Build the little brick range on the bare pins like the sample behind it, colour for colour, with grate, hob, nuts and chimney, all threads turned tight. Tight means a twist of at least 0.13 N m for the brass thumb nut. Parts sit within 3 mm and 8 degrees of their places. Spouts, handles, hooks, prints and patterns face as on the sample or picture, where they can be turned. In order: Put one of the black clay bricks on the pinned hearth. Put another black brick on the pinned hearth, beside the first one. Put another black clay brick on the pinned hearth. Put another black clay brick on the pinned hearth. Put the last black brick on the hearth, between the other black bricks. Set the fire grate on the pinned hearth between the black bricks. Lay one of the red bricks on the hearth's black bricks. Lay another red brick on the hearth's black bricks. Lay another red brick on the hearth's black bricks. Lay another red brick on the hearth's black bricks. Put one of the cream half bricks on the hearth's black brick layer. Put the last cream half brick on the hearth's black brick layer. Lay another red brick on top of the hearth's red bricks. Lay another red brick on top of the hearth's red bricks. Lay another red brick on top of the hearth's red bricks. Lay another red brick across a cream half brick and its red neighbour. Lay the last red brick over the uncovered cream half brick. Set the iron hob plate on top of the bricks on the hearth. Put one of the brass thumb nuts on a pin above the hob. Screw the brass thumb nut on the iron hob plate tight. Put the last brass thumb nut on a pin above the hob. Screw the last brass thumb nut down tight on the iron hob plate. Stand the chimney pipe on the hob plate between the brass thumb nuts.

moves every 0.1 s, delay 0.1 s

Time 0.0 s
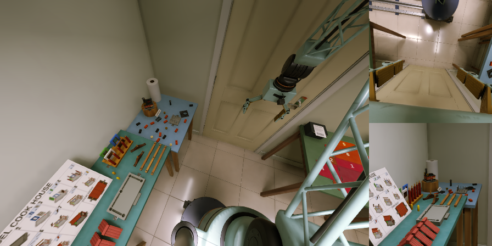C556 R616662376500600500406500535176e593475323

hold
R495500501500499500500
R488500503500498500500
R474500506500495500500
R459500509500492500500
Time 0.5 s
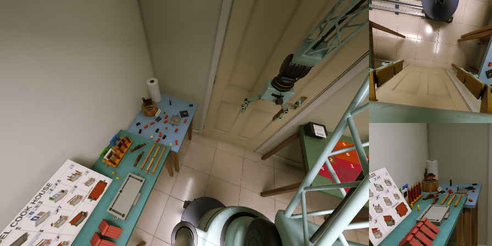C555 R611662377500600500405500532176e590474324

R447500512500489500500
R442500513500488500500
R441500513500488501500
R440500513500489501500
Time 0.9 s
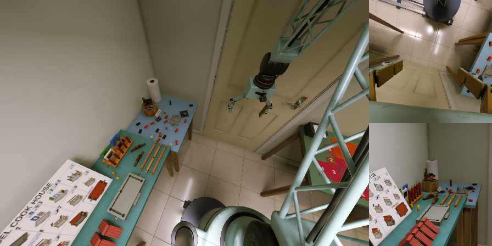C556 R588662383501600500401501516176e575474328

R440500513500488502500
R439500513500488502500
R440502513500488502500
R440504513500488502500
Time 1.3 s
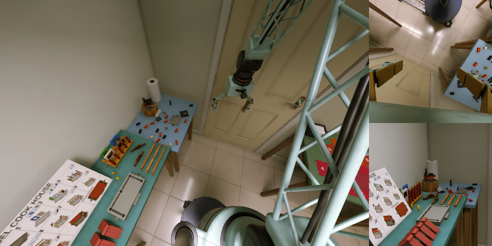C555 R563662388502600500400502499176e558474331

R440507514500488502500
R440509514501488502500
R440510514501488502500
R440510514501488502500
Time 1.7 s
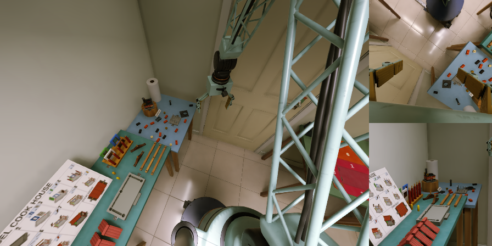C556 R539666393502600500402502482176e542478336

R440511513500488503500
R440512513500488503500
R440511514500488502500
R439511514501488502500
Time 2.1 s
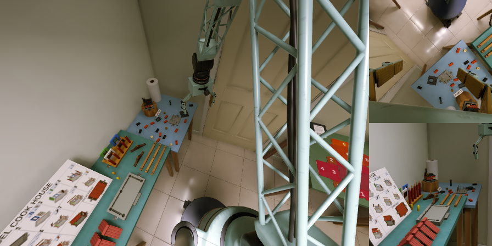C555 R514670399502600499406501465176e526485340

R440511514501489502500
R441512513501489502500
R440512514501488502500
R439512513500488502500
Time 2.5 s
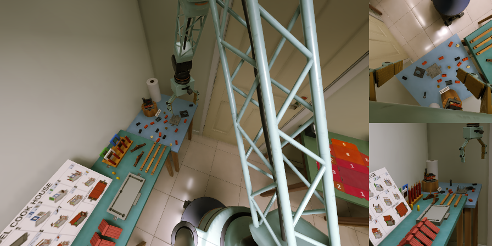C555 R489675404502600499413502450176e510492342

R440511514501488502500
R440511514501488502500
R442510514501488503500
R445510513501489502500
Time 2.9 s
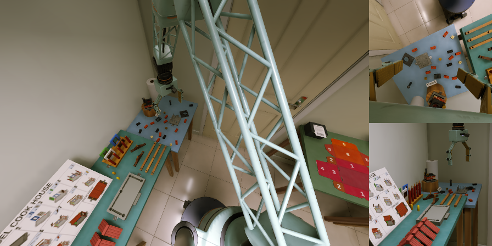C555 R464679410502600499424501436176e495502344

R456508511501492502500
R468505508501494502500
R484504504
R494503502
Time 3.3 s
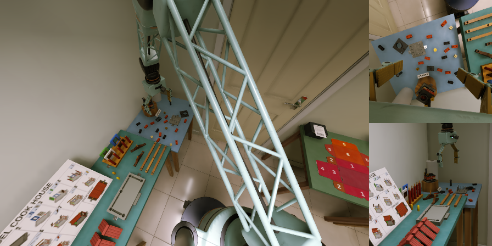C556 R450681413502600499430501429176e486508345

R500502501501500502500
hold
hold
hold
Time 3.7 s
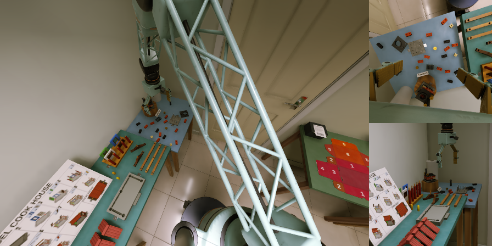C556 R450682413500600500430500429176e487508345

R499500499500503500500
R498501497500506500460
R496502494500511500460
R495504492500516500460
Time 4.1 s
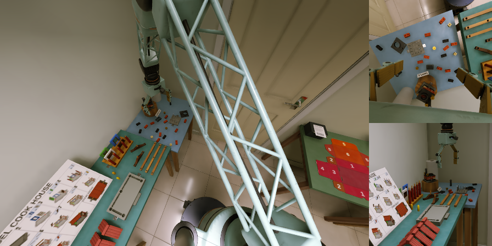C556 R449682412500600500424500435162e486508345

R493510490500520500460
R493518489500522500460
R493527489500522500460
R493533488500522500460
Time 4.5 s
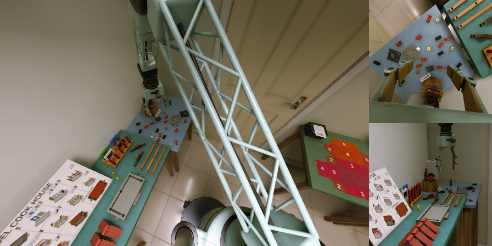C555 R446689408500600500408500461104e482511345

R493535488500522500460
R493534489500522501460
R493533489500521501460
R493534490501521501466
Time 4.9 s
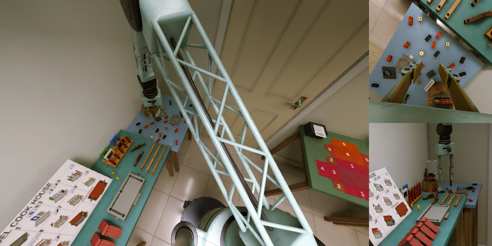C556 R444703403500600500400500492047e477520348

R493534489501522500500
R493534489500522500500
R493532489500521500500
R494528490500518501500
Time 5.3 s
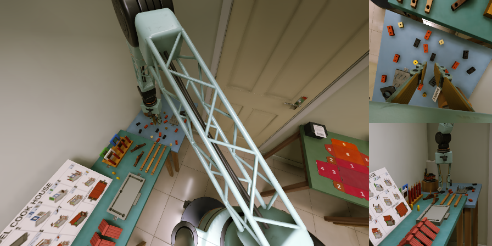C556 R441718398501600499403501524027e471530350

R496519493501514501500
R497512496501509501500
R498507498
R499504499
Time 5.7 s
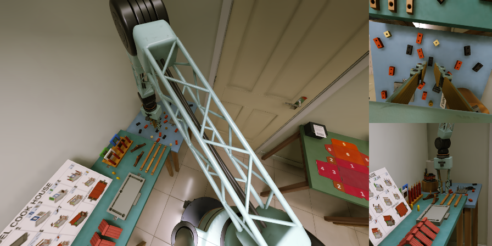C555 R439724396500600500407500538027e469534351

hold
hold
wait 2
R501504499
R502508499
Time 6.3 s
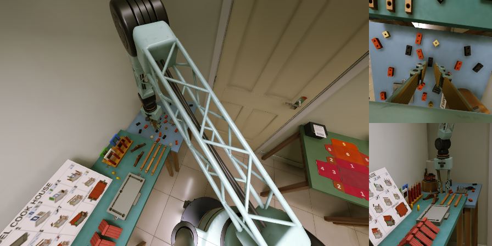C556 R439724396500600500407500537027e469535351

R501513499
R500513499
R500510499
R500506500500500500482
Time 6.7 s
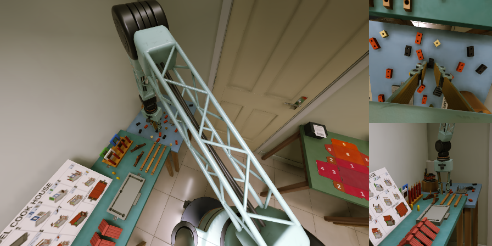C556 R440729395500600500407500537027e468539352

hold
R500501500
hold
hold
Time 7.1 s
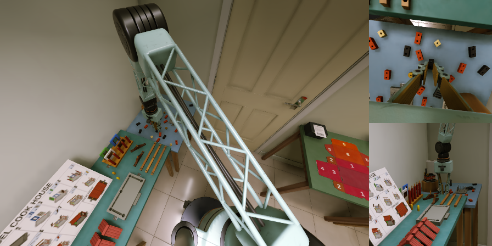C555 R440730396500600500407500537017e468539353

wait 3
R500499501
R501492501500499500500
R503482503500496500500
R510467507500489500500
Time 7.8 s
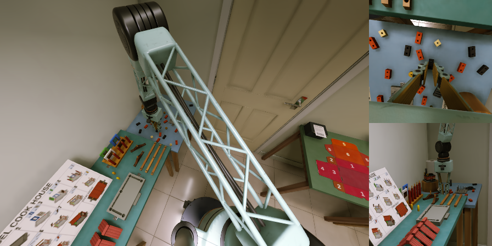C556 R440727396500600501406499535017e469536352

R518459513499481500500
R525462519499473499500
R530472523499467499500
R532487525499464499500
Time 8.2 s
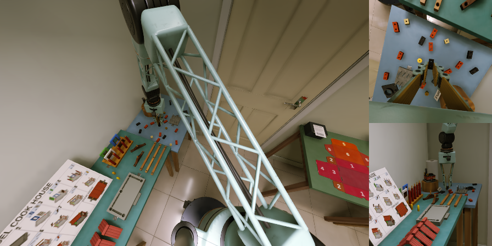C555 R449712403500600500400500499017e479525352

R533495526500464499500
R533500525500464499500
R532501525501464500500
R533500525501463500500
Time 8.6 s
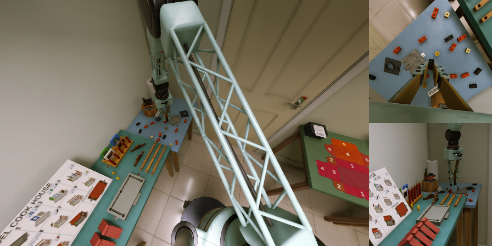C555 R463711414499600499414499449017e489526358

R533501525501464500500
R531504524501465499500
R530510523501467499500
R524516518501473499500
